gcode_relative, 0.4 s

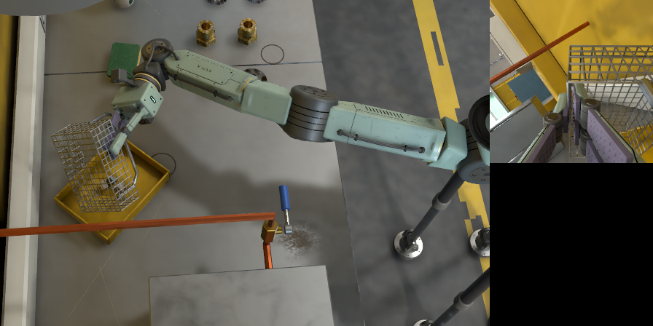R 961 -56 179, 40 91 14, 78 -26 -57, 3. Camera 828 637 1475, -8 -44 -89, -99 9 5

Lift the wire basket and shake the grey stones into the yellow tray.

G91 G1 X3.6 Y4.1 Z0.8 A0.0 B0.0 C0.0 S0.1
